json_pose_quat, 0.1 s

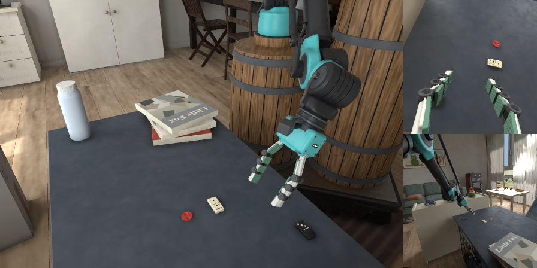R 116 824 109, 38 38 -84, 70 -71 0, 74. Camera 88 1315 545, 29 -80 -53, -94 -33 -3
{"arm": {"position": [0.116, 0.824, 0.109], "rotation": [0.106, -0.888, -0.365, -0.260], "gripper": 0.074}}

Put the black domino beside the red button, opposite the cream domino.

{"arm": {"position": [0.065, 0.826, 0.105], "rotation": [0.116, -0.879, -0.362, -0.288]}}
